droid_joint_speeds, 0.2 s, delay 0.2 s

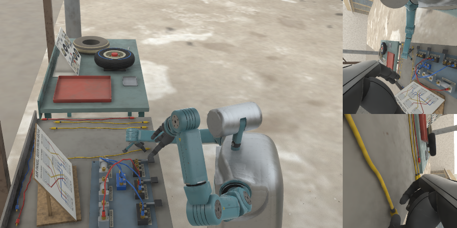R joints 63 32 -42 59 2 -111 53, 537 -482 855, -52 -26 -81, 44 -90 0, 14, tips 18 26 106, 17 67 108, 6 44 74. L joints 149 54 -70 83 125 -102 -49, 388 276 1392, 58 5 -81, 0 100 6, 96, tips 15 12 123, 21 -106 124, 4 -106 125. Torso joints 265. Base. Camera 247 1386 2153, 7 -87 -49, -99 -12 7

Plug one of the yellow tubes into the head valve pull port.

[-0.08, 0.03, 0.02, 0.04, 0.01, 0.03, 0.04, 0.85, 0.000, 0.000, 0.000, 0.000, 0.000, 0.000, 0.000, 0.000, 0.000, 0.00, 0.00, 0.00, 0.00, 0.00, 0.00, 0.00, 0.00, 0.000, 0.000, 0.000, 0.000, 0.000, 0.000, 0.000, 0.000, 0.000, 0.000, 0.000, 0.000, 0.00]
